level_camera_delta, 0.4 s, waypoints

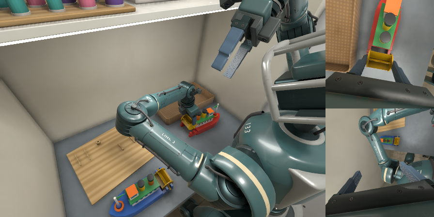R 140 167 311, -42 84 -34, 53 53 66, 110. L 150 592 566, 21 97 12, 50 0 -87, 67. Base. Camera 710, 1 68 73, 100 -2 0

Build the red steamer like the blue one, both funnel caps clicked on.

R500500500 L503510501500504500493
